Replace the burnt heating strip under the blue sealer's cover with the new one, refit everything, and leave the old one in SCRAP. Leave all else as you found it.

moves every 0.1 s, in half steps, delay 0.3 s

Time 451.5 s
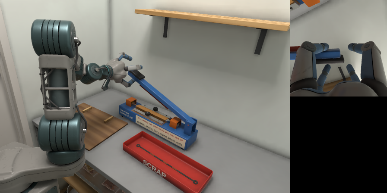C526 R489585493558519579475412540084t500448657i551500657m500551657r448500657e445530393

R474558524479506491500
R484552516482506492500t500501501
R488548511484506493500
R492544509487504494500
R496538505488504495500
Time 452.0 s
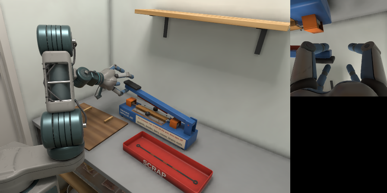C526 R481603500565531569471426560083t500449657i551500657m500551657r449500657e436536412

R500532500488504495500
R500532500490504494500t500499499
R499530503493502495500
R499532503492502498500t500499500
R501528502493502499500
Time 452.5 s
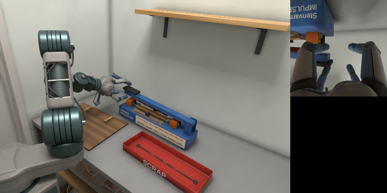C526 R480613502570535563469435570082t500450658i551500657m500551657r448500657e431541422

R504520500496502500500r507500500
Rr511500500
R506510499r513500500
Rr515500500
R504514500r516500499
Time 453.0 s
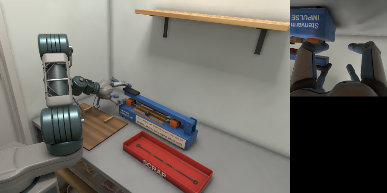C526 R479618502572534560467440573084t500448658i551500657m500551657r440500657e429544426

R504518500498500505500r518500499
R504520500498500504500r519500499
Rr520500499
Rr511500499
Rr511500499
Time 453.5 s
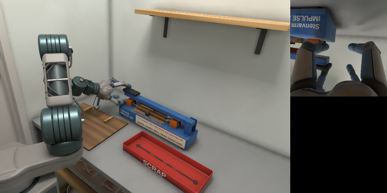C526 R480619502573534559467441574084t500448658i551500657m500551657r447500658e428545427

hold
R503502501501500506500r512500499
R503492501504500507500
R494484494504498507500
R482478485505498504500r509500498
R472474475504500502500r505500498
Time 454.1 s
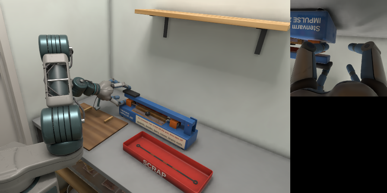C526 R480619502573535559468441574084t500448658i551500657m500551657r449500658e429544426

R462472466500500504500r496500500
R462468466492500507500r491500501
R472460467484500512500r491500501
R481458471476498518500
R488456475472496520500
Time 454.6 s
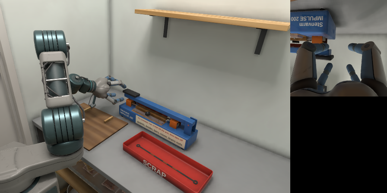C526 R473613496570537561470438573084t500448658i551500657m500551657r456500656e428537416

R490456478472494520500
R491456480473494522500
R491456480473494522500
R493456479473494522500
R492456482473494522500
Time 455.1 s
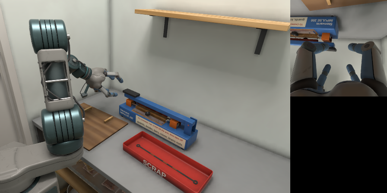C526 R468602489561560552476451584083t500448658i551500657m500551657r449500657e439529397

R492458482475494521500
R494466485478496517500
R496474489485496513500
R499486494491498508500
R501494497
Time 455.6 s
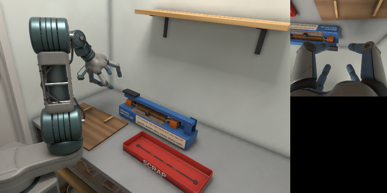C526 R465591483544581538479468592083t500448658i551500657m500551657r449500657e442527392

hold
R500500500500500500500
hold
hold
hold
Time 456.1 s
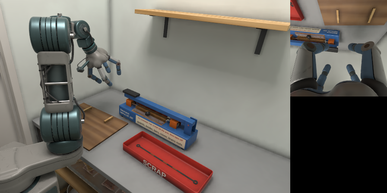C526 R465588482540586534479473594083t500448658i551500657m500551657r449500657e442527393

hold
hold
hold
hold
hold
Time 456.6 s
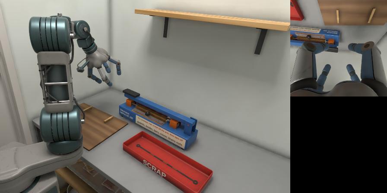C526 R465588481539586534479473594083t500448658i551500657m500551657r449500657e442527393

hold
hold
hold
hold
hold
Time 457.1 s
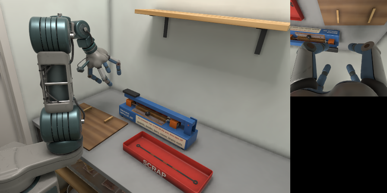C526 R465588481539586534479473594083t500448658i551500657m500551657r449500657e442527393

done
